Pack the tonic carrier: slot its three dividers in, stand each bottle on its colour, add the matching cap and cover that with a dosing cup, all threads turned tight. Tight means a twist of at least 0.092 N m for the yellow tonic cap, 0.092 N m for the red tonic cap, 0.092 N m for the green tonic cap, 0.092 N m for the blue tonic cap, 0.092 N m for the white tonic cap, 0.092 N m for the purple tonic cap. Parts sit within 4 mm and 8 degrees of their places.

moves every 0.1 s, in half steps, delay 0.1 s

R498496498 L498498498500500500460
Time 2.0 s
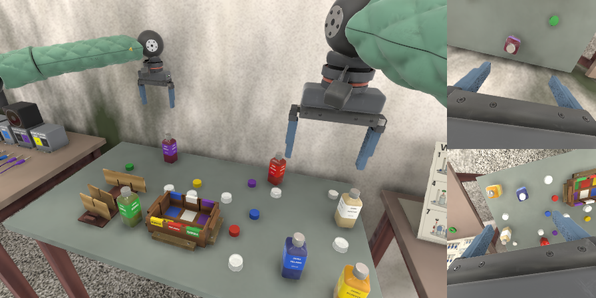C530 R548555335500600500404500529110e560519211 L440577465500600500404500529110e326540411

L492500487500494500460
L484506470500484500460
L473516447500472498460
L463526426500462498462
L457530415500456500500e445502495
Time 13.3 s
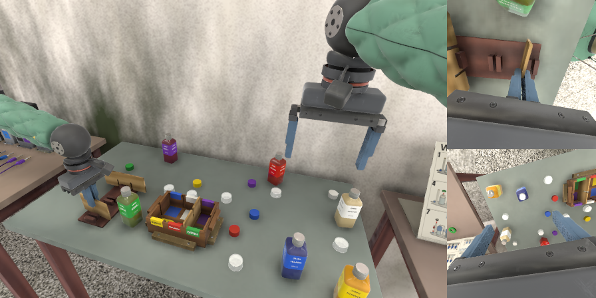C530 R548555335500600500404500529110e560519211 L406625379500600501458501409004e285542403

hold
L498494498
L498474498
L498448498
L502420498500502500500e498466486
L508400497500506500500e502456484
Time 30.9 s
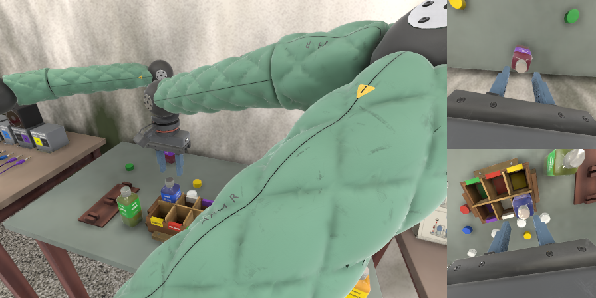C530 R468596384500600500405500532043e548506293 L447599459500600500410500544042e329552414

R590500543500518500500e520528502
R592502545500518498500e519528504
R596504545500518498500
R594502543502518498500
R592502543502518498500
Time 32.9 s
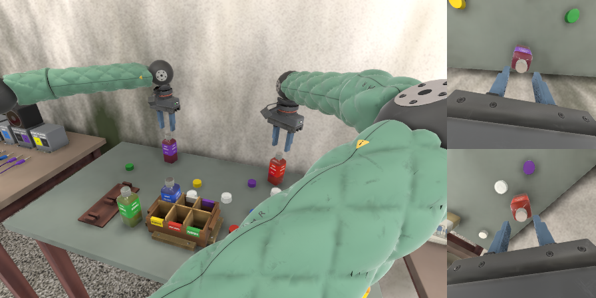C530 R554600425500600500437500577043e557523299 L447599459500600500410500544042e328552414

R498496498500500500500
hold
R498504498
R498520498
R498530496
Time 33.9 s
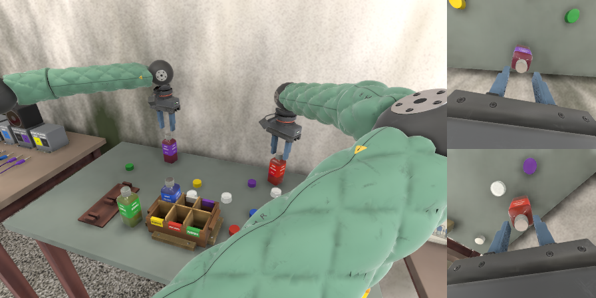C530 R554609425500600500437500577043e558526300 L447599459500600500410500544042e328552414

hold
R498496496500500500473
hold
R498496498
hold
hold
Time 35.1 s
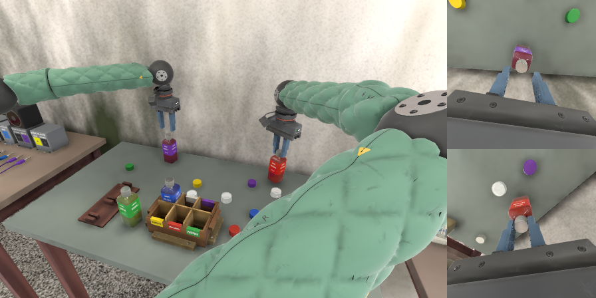C530 R554605425500600500436500577024e558526299 L447599460500600500410500544042e328552414

R431458450500486500500
R420472441500484500500
R416478438498484500500
R414478438498484500500
R412478438500482500500
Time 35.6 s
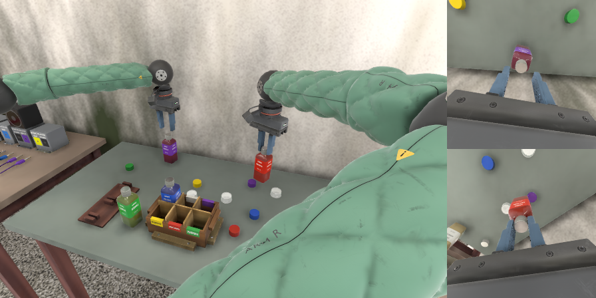C530 R536597412501600500427500569024e559520288 L447599459500600500410500544042e328552414

R412478436500482500500e504496481
R414478436498482500500
R416478438498484500500
R414478438500482500500
R412478438500482500500
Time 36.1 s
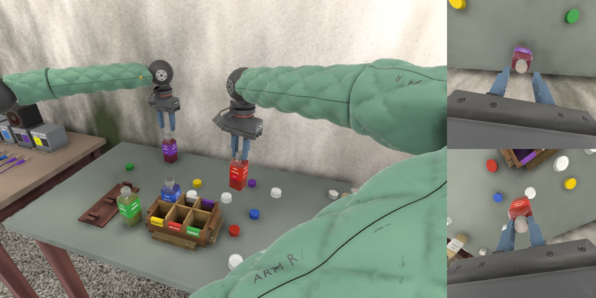C530 R514592395501600500417501556024e560516279 L447599459500600500410500544042e328552414

R414480438498484502500e496492497
R416482438498484502500e496494500
R416486438500482500500e492490503
R414488438500482500500e489486507
R416490442500484500500e487486510
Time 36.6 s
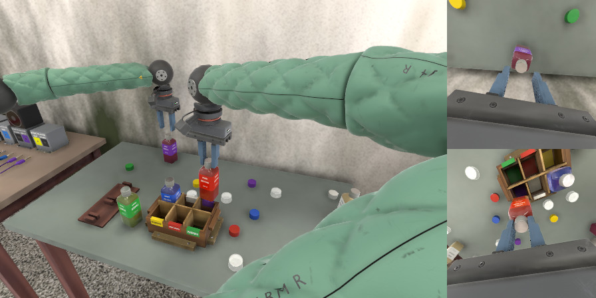C530 R491588379501600500409500542024e559512273 L447599459500600500410500544042e329552414

R421492445498484500500e488486514
R438494457498488500500
R456494469500492500500
R478494485
hold
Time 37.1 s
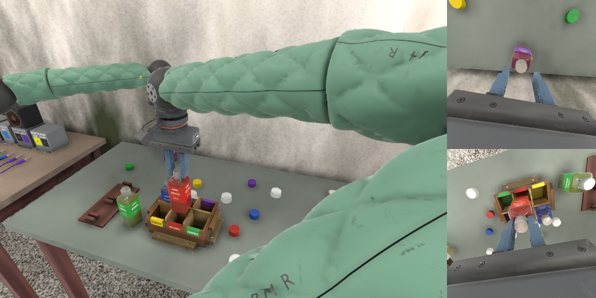C530 R474587366501600500405501531024e556507273 L447599459500600500410500544042e329552414

hold
hold
R496516498 L498514498
R496534498 L498528498
R498548500 L498536498
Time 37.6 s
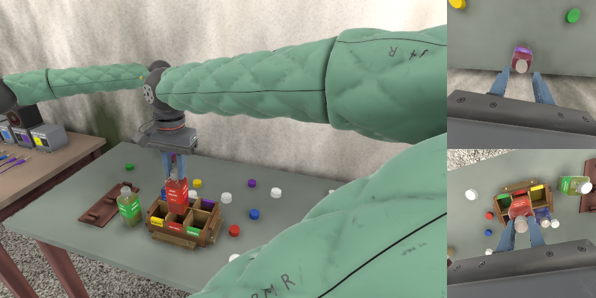C530 R473588365501600500405501530024e556507273 L447600459500600500410500544042e329552414

R500550502 L498530498
R498554498e510526533 L498522498
R498550496e510526533 L498514498500500500473
R498540496e505518528 L498508498
R498526498e501512522
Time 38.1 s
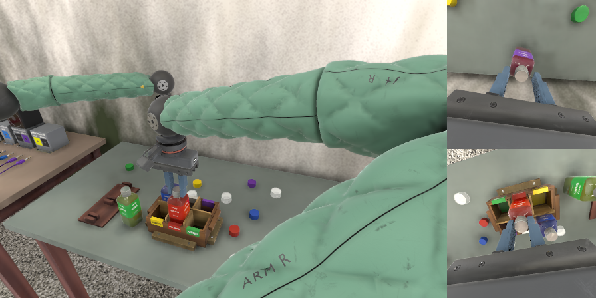C530 R474603366501600500405501530024e557512279 L448608460500600500410500544041e328556415

R498512498e500510518
R496504498500500500513e500506516
Re499504512
hold
hold
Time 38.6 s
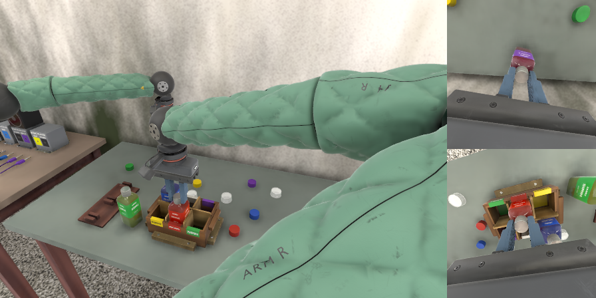C530 R473607366501600500405501530030e557513280 L447609460500600500410500544024e328557415

R498494500
R498476498
R500454498500498500506 L498494496
R514438500 L497476494
R534434500 L501454490
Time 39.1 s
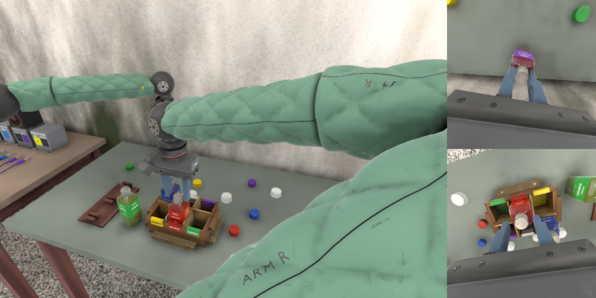C530 R474603366500600500404500530043e557512278 L448609459500600500410500544024e328557415

R563456502500498500500 L514446466
R587482503500496500500e536546465 L529452440500498500500
R601498506500496500500e542558465 L540464418500496500500
R604502507500496500500e534554468 L543474408500494500500
R608502509500494498500e530550466 L544478402500494500500
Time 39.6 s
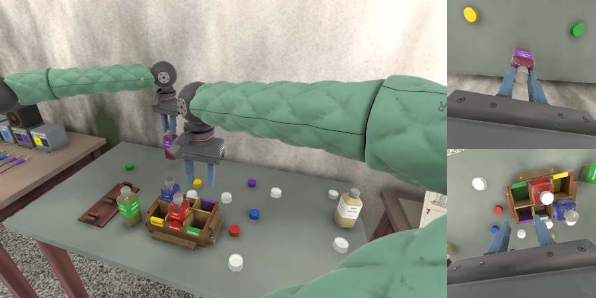C530 R492594367500600500404500527043e565519265 L453598448500600500410500543024e331551414

R603502506e525546471 L543476404500496500500
R601502506500496498500e523544473 L545476404500496500500
R606502507500496498500 L546478400500494498500
R606500507500494498500 L546478402500494498500e553484491
R606500507 L544478402498494500500e557482489
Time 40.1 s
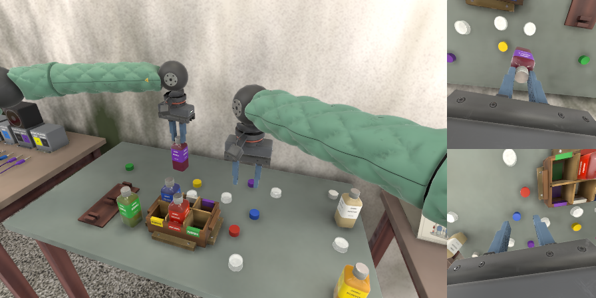C530 R522596369500600500403500523043e572532254 L466593422500600501408500538024e340545412

R605502505502496498500 L545478404498496500500e559482487
R606502507502494500500 L544478402500496500500
R604500507 L544478402500494500500
R606500507500496498500e506520503 L545482404500494500500
R606500507500494498500e507520507 L545488404500496498500
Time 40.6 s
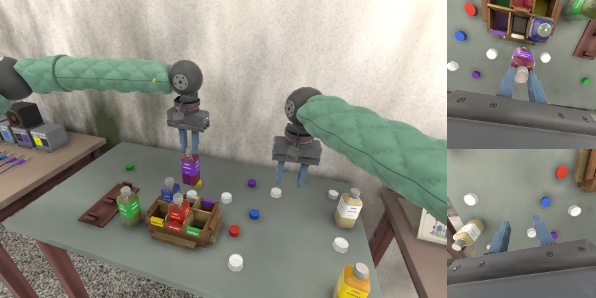C530 R551597372499600500402499518043e576541247 L480588396500600500406500533024e354538408

R604500507500494498500 L540490413500496498500
R604502507500496498500 L530490432500496500500
R604500507502496498500 L520492451
R602500508502496498500 L509494475
R594500507500496498500e501504528 L501496492
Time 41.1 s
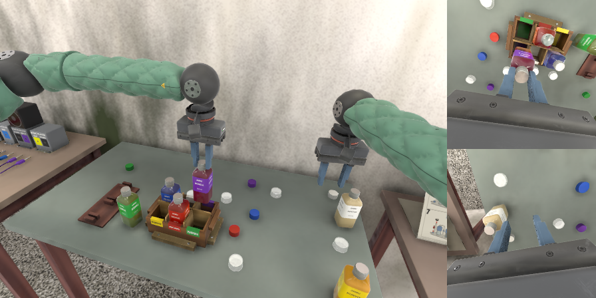C530 R580599374499600500401499514043e577545247 L490587375500600500405500530024e366534403

R573498505500496498500
R549498502
R522496499
hold
hold
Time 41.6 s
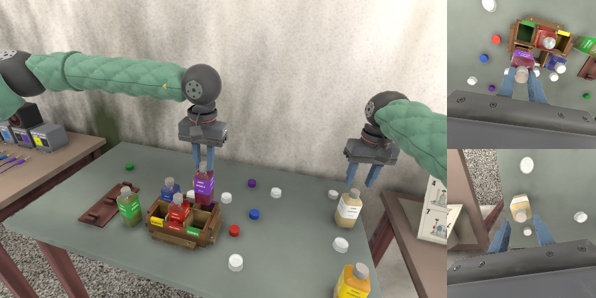C530 R598600375500600500401500511043e577545249 L491587375500600500405500530024e367534403

hold
R498496500
hold
R498504498 L498506498500498500500
R496520498 L498524498
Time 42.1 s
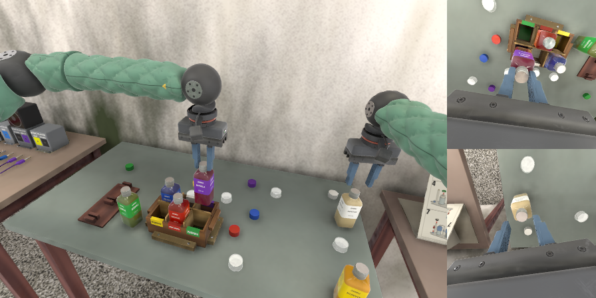C530 R598599375500600500401500511043e577545250 L491587375500600500405500530024e367534403

R496532498 L498540500
R498532498 L498550500e513530506
R498526498 L498554498e513530506
R498518496 L498552498e515534508
R498508498500500500472 L498546498e515534508
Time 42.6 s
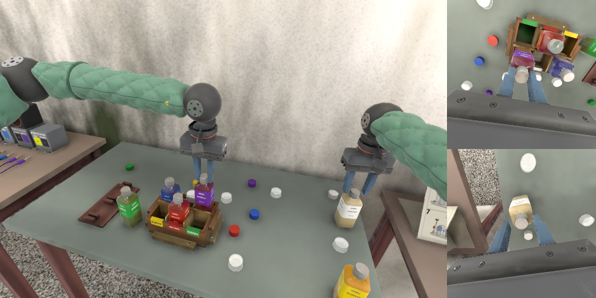C530 R598607375500600500401500511043e578548250 L491598375500600500404500529024e368539405

R498502498 L498534498e513528506
L498518498
L498506498
L498502498500498500513
hold
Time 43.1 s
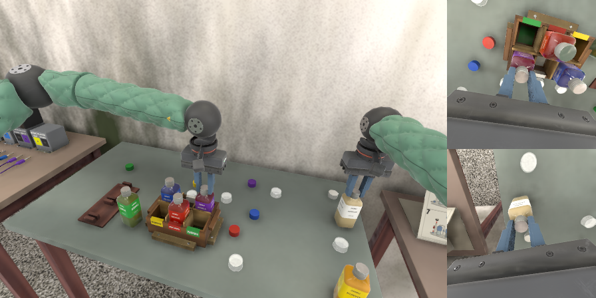C530 R598609375500600500401500511024e578548250 L491607375500600500404500529024e368543406

hold
hold
L498484498
L498462498
R496482498 L486444500500502498506
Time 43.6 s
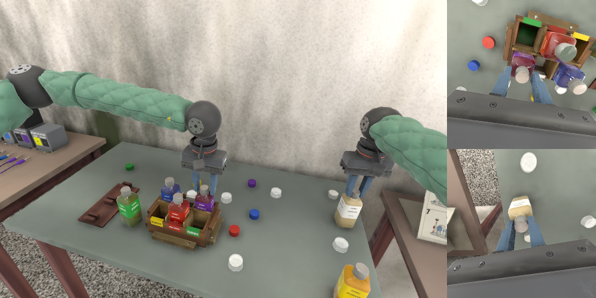C530 R598609375500600500401500511024e578548250 L491606375500600500404500529037e368543406

R494462499 L468434504
R474448499 L441444509500504500500
R443444499500502500500 L413464515500506500500e431490512
R417450500500504500500 L395484517500506500500e413500517
R402458502500504500500 L389488518500508500500e407510517
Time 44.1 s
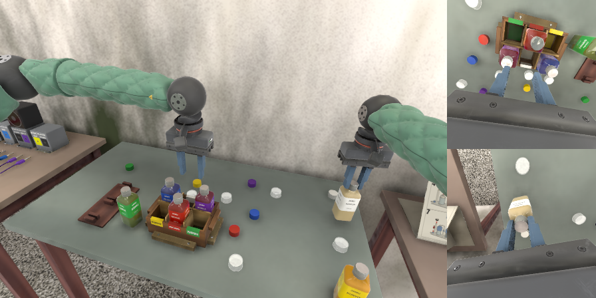C530 R592601376500600500401500512024e577545249 L480593377500600500405500531043e356537407

R396462503500504500500 L389490518500508500500e405512514
R396464503500506500500 L391490517500508502500e404512510
R393464501500506500500 L389490518500508502500e400514506
R393464501500504500500 L387488518500508502500e398514502
R393464501500504502500 L387488518500508500500e397518498
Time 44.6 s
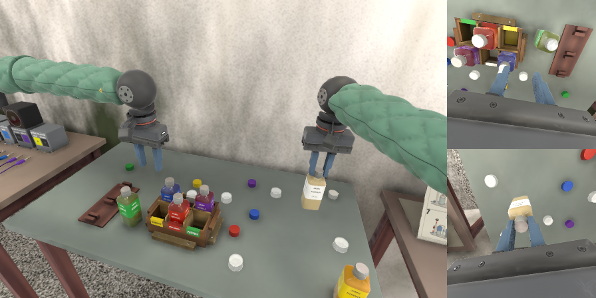C530 R566591376501600500401501517024e575539249 L450591382500600501408500538043e327538410

R394462503500504502500 L389490518498508500500e399522494
R392464503500504500500 L392490519498506502500e398524490
R392464503500506500500 L393490517500506502500e399520484
R393464501 L409490513500506500500e417516482
R393462501500504502500 L433492510500506500500
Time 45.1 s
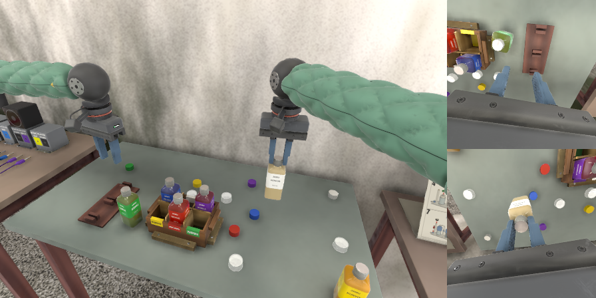C530 R537583377501600500402501521024e571529255 L421589387500600500410500544043e296542406

R394464503500506500500e473456546 L460496505
R398466502500506500500 L484498500
R396468503500504500500
R393470501500504502500
R391474501500504502500e462452553
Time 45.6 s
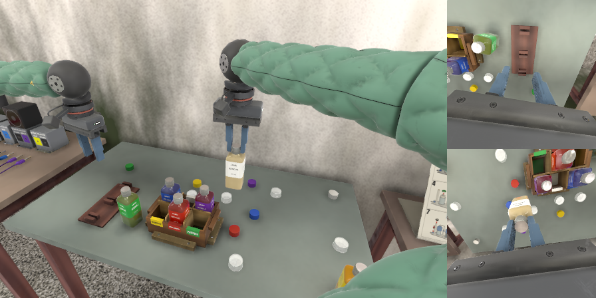C530 R509574378501600500403501525024e563516263 L411588388500600500412500547043e287543404

R391478501500504500500e461456557
R398492502500504500500
R412510503500504500500
R434524502500504500500
R466532500
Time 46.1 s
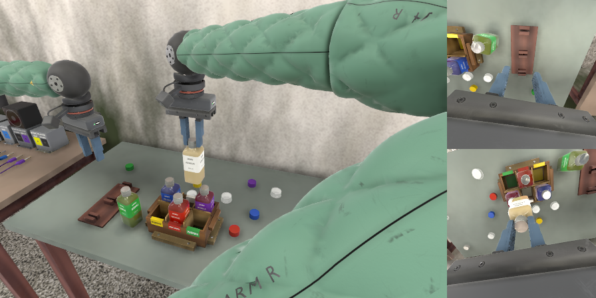C530 R482572379501600500404501529024e552503275 L411588388500600500412500547043e287543404

R490528497
R498514496
hold
hold
hold
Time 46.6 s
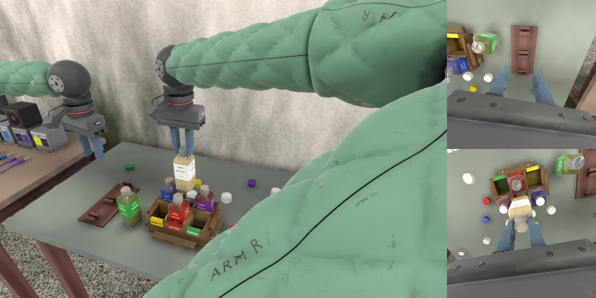C530 R477578379500600500405500530024e551503278 L411588388500600500412500547043e287543404

R500522500e507516521
R500548500
R500560500
R498556500500498500500
R498554498
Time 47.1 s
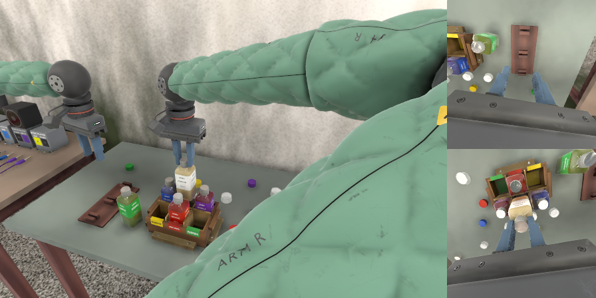C530 R478589379501600500404501530024e552505281 L411588388500600500412500547043e287543404

R498552496
R498556498e508526529
R500554498
R500542498 L498498500
R498526498
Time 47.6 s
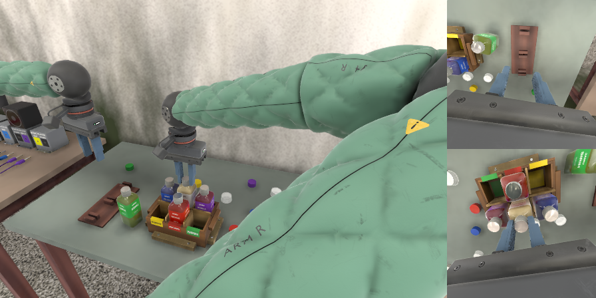C530 R478604379500600500404501529024e554510285 L411588388500600500412500547043e287543404

R496512498
R498504498500500500513
hold
hold
R498498498
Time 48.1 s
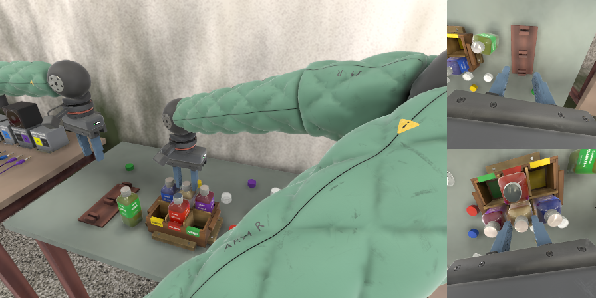C530 R478607379500600500404500529037e554511287 L411588388500600500412500547043e287543404

R498494498
R498476498
R500454496500500500506
R513438488
R530434478500502500500e517504460 L502498496
R552458463500504500500e535524443 L515502488
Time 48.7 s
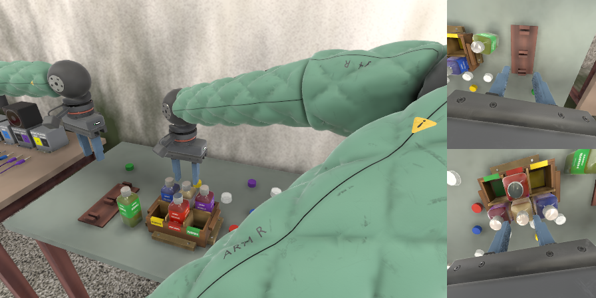C530 R479599378500600500404500529043e554509282 L411588388500600500412500547043e287543404

R573484451500504500500 L534510478
R586500441500504500500 L554522465
R589504439 L569530457
R589502439500504500500e546570416 L573534453e591502523
R587502439500504498500e542576418 L567532456e585500518
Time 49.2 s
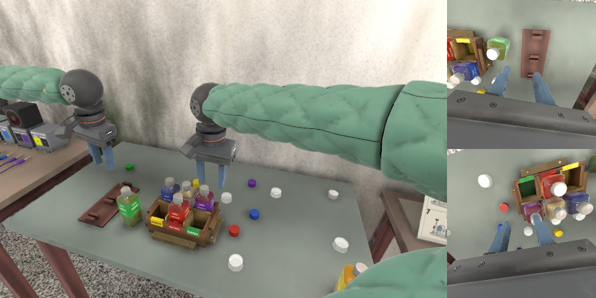C530 R499595365500600500405500532043e566520260 L422593382500600500412500547043e300543408

R589502439500504498500e538582417 L552524463
R587502439500504498500e531586422 L533514476
R586502441498504498500e527592426 L515506488
R589502439498504498500
R589502439500504498500
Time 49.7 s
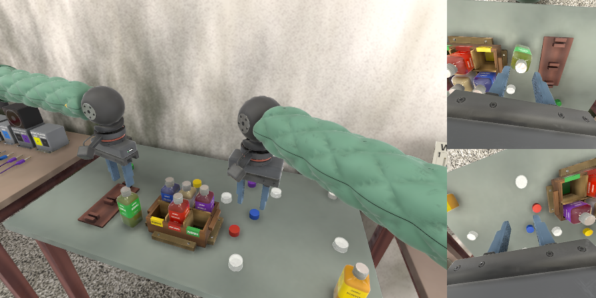C530 R523596349500600500406500535043e576544235 L435599374500600500412500547043e314542410

R591502438500504498500
R589502439500504498500
R591502438500504498500
R591502438498504498500
R587500441498504498500
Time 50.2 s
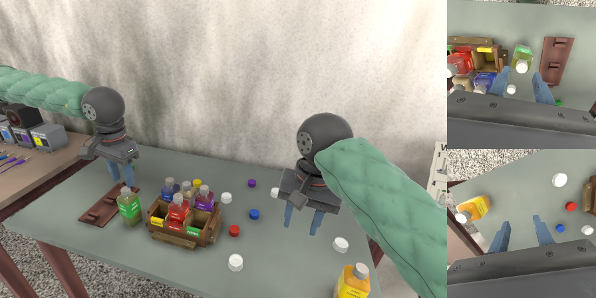C530 R547598333500600501408499539043e579580217 L435599374500600500412500547043e314543410

R565500454498504498500e491574479
R541498469e494528481
R530496478500502498500e494498483
R528496480e494490481
R530496478e494490481
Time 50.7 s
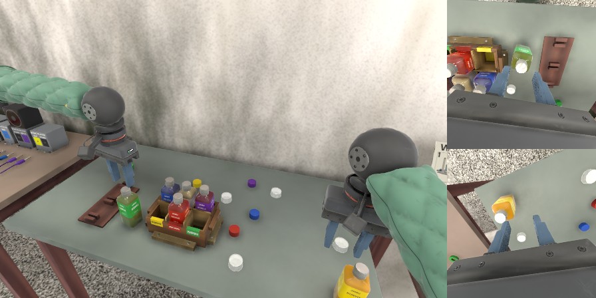C530 R564599323500600500409500541043e577599210 L435599374500600500412500547043e314543410

R533500476500502500500e493492479
R533500476e493492479
R524498481e496496484
hold
hold
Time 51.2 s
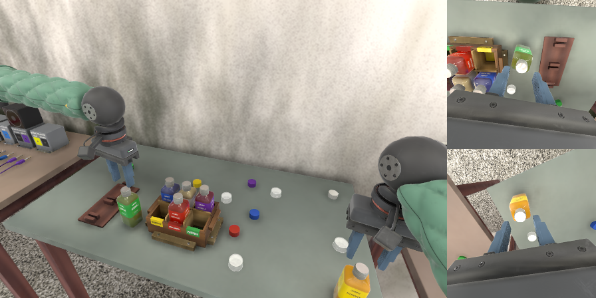C530 R572600317499600500409499542043e575599204 L435599374500600500412500547043e314543410

hold
L498514498
L498530498
L498534498
R498496498 L498530498
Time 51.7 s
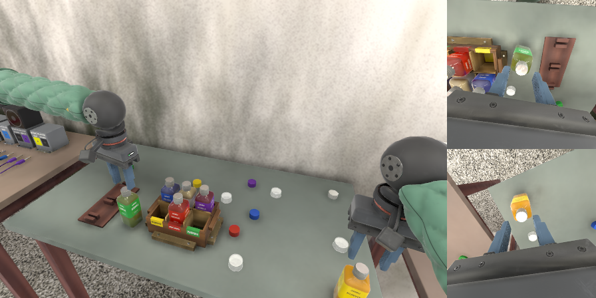C530 R573599317500600500409500542043e575599203 L435603374500600500412500547043e314545411

L498524498
L498516498
L498506498
hold
hold
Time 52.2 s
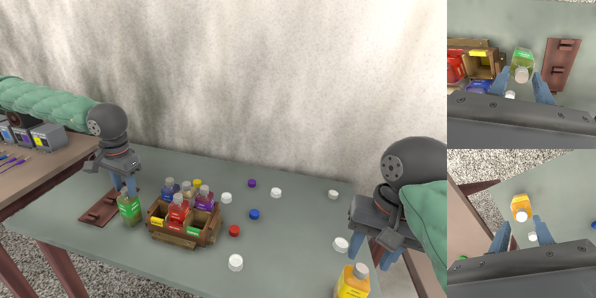C530 R573599317500600500409500542043e575599203 L435609374500600500412500547043e315548412

L498498498500500500473
Le508496501
hold
hold
hold
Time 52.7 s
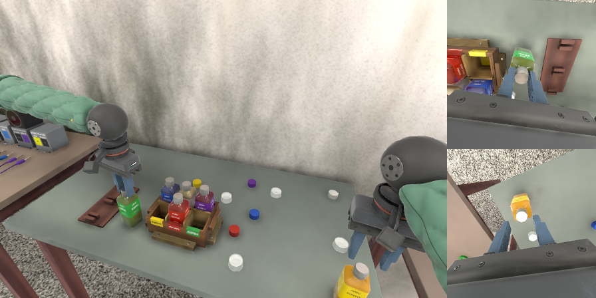C530 R573599317500600500409500542043e575598203 L435609374500600500412500547024e315547412

L496496500500500500491
L496484498
L498460498
L504436498
L513416494500498500500
L535410488500496500500e543452489
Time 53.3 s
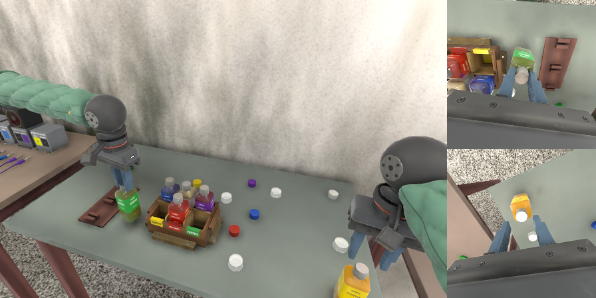C530 R573599317500600500409500542043e575598203 L435602374500600500412500547024e315544411

L558414483500494500500e569448488
L574418481500492500500e585452486
L580420480502492500500e589454483
L580428478502492498500e588460481
L582440476500492498500e594466480
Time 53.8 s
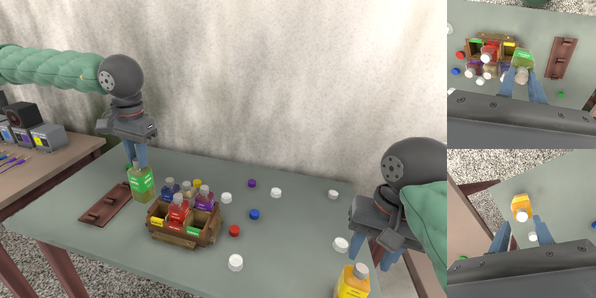C530 R573600317500600500409500542043e575598203 L451580370499600500409499542024e331531407

L586460475500490500500e598476480
L600472474500490500500e612482476
L600488474502490498500e610492476
L588506475502490498500e594502480
L562522482500492498500e575512487
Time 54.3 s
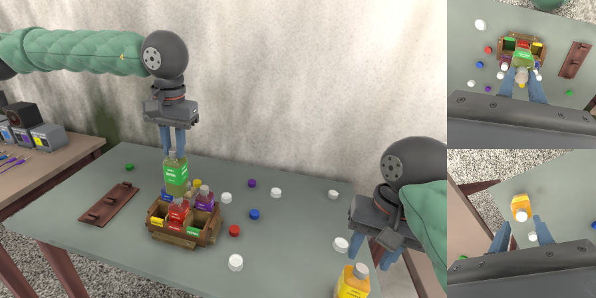C530 R573600317500600500409500542043e575598203 L477571364499600500406499533024e356523401

L529536490e544520499
L508532497
L498514498
hold
hold
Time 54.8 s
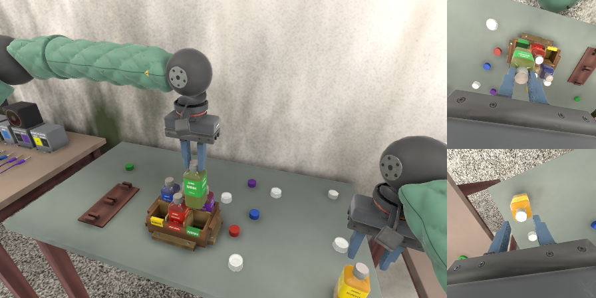C530 R572599317500600500409500542043e575598204 L486578362500600500405500530024e365525400

hold
R498514498 L498522500
R496528500 L498550500500498500500
R496534500 L498560500
R496530498 L500556500
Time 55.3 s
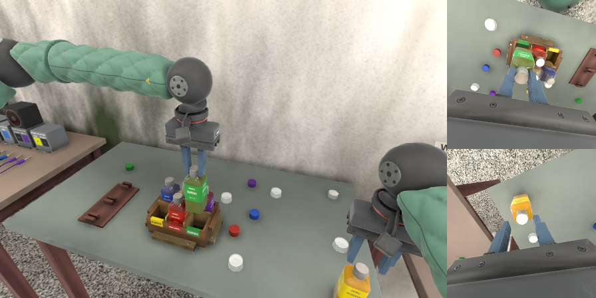C530 R573603317500600500409500542043e574599202 L486583361500600500404500530024e366528401

R498522496 L498554496e517526506
R498514498500500498473 L498554496e517528506
L496554498e517532508
R496498498500500500500 L496556498
L498542500
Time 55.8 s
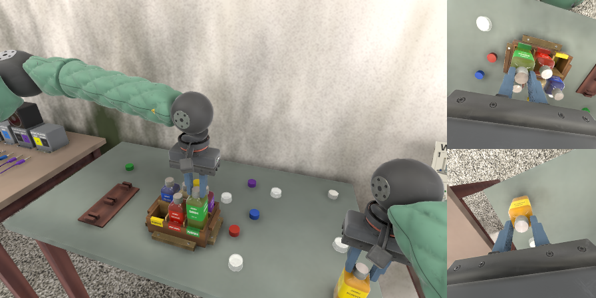C530 R573609317500600500409500542025e574602201 L487600361500600500404500529024e367535403

R498496498 L498526498
R498496498500500500491 L498512498
L498504498500500500513
L498500498
hold
